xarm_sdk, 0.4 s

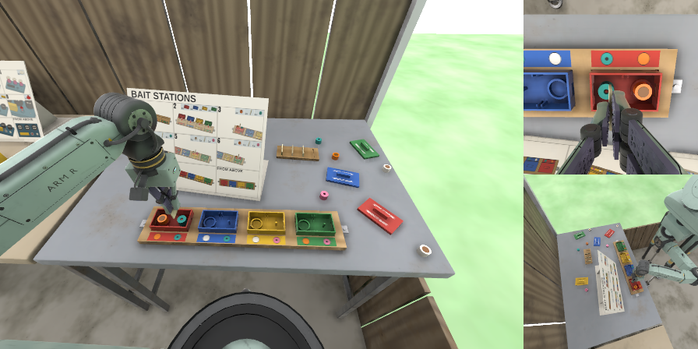R 583 154 95, 0 -1 -100, 21 98 -1, 2. Base. Camera 235 -14 523, 69 -12 -72, -17 -98 0
arm.set_servo_cartesian([582.9, 153.9, 94.9, -179.7, 0.0, 167.9])
arm.set_gripper_position(15)
base.move(0.0, 0.0, 0.0)

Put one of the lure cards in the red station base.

arm.set_servo_cartesian([582.7, 174.4, 73.6, -180.1, -0.1, 167.9])
arm.set_gripper_position(2)
base.move(0.2, 0.2, 0.0)
